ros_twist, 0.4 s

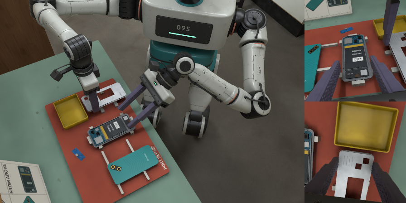R 430 -272 47, 2 -1 -100, -74 -67 -1, 73. L 474 -123 70, 54 -60 -60, -74 -67 0, 65. Camera 931 60 870, -55 -12 -83, -23 97 1

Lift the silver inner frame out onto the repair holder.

right_twist: {linear: {x: -0.007, y: -0.006, z: -0.034}, angular: {x: 0.00, y: 0.00, z: 0.00}}
right_gripper: {position: 0.062}
left_twist: {linear: {x: -0.005, y: 0.002, z: -0.022}, angular: {x: 0.00, y: 0.00, z: 0.00}}
left_gripper: {position: 0.065}
